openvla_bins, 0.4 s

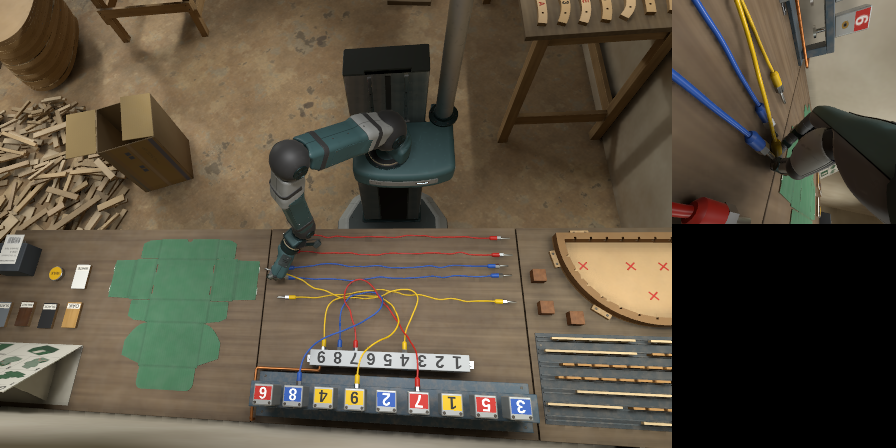R -216 162 1462, -46 22 86, -29 88 -38, 2, tips 13 35 125, 16 59 125, 7 43 74. Base. Camera 1388, -14 -37 -92

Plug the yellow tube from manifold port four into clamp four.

126 126 118 128 128 128 1 128 134 126 128 123 126 128 128 125 128 128 128
